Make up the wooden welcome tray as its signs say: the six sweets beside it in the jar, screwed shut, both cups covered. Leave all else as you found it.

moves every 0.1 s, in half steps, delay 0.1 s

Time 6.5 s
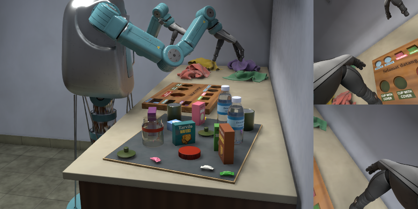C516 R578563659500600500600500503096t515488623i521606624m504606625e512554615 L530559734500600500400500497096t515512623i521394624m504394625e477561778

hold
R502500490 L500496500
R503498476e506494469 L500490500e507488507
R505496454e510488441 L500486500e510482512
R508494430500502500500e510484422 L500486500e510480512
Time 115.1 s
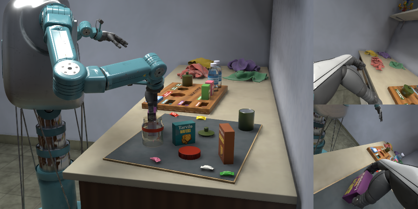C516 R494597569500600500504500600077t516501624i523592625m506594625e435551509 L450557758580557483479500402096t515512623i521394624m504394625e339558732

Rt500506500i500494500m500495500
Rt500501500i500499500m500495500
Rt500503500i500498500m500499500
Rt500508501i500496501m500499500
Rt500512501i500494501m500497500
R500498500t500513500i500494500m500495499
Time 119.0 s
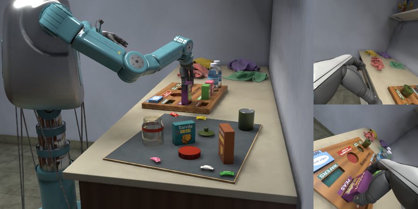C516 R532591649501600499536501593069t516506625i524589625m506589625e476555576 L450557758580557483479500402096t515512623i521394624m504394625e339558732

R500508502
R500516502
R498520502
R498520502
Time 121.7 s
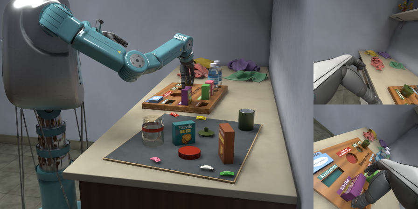C516 R532587647501600498538502593081t516499624i524595625m506595626e477554575 L450557758580557483479500402096t515512623i521394624m504394625e339558732

R513490402500518500500t500512500i500487500m500488500
R514496396500520500500t500510500i500495500m500494500
R514498396500522502500t500503500i500495500m500495500
R514498396500524502500t500502500m500496500
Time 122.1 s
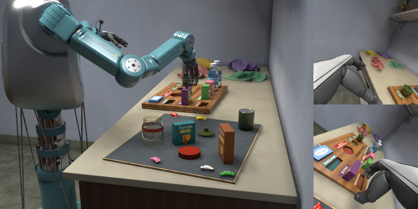C516 R534585628501600498549501587052t516514624i524579625m506581626e474557560 L450557758580557483479500402096t515512623i521394624m504394625e339558732

R514500396500524500500i500499500m500498500
R514500398500524500500t500506499i500497500m500497499
R515500400500526500500t499500500i500499500m500499500
R515500400500526500500t500504500i500498500m500497500
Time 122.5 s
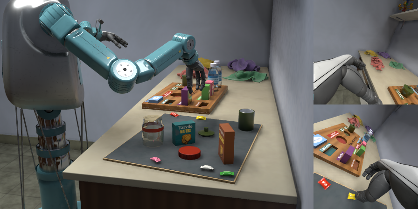C516 R537584606500600499563501577046t516516624i524577625m506578625e470558546 L450557758580557483479500402096t515512623i521394624m504394625e339558732

R515498400500526500500t500499500i500501500m501500500
R515498400500528500500m500501500
R513500400500528500500m500501500
R513500400500528500500
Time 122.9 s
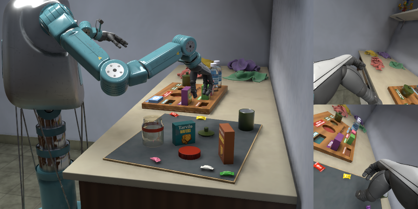C516 R540584585500600499577500563044t515517624i524576625m507576625e464556534 L450557758580557483479500402096t515512623i521394624m504394625e339558732

R515498400500528500500
R515498400500526500500e478490467
R513500400500526500500
R513500400500526500500
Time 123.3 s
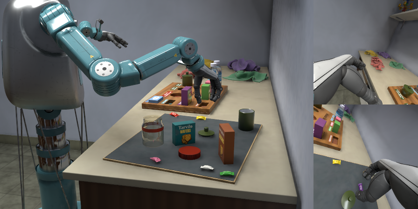C516 R543584563500600500588500547045t515517624i524577625m506577625e459554525 L450556758580557483479500402096t515512623i521394624m504394625e339558732

R514498398498526500500
R514498398498526500500
R514500398500524500500
R514500396500524500500
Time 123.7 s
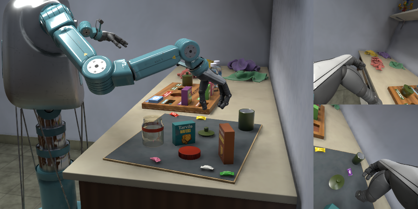C516 R546583542500600500596500529045t515517624i524577625m506577625e455550519 L450557758580557483479500402096t515512623i521394624m504394625e339558732

R514498394500522500500
R512498398500520500500
R513498404498518500500
R512498421498514498500
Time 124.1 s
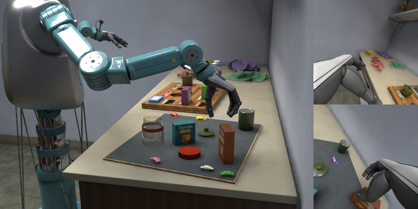C516 R549583520499600501599500513045t515517624i524577625m506577625e455546516 L450557758580557483479500402096t515512623i521394624m504394625e339558732

R508500442498510498500
R504500465
R501498486500502500500
hold
